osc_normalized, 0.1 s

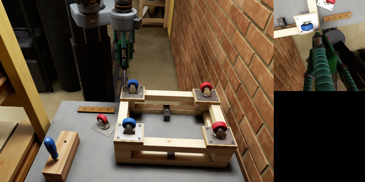R 526 6 315, 2 -2 -100, 11 -99 2, 48. Base. Camera 1233 -269 775, -69 33 -65, 42 91 1

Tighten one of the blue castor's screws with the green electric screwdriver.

[0.000, -0.002, -0.016, 0.000, 0.000, 0.000, 0.38, 0.000, 0.000, 0.000]
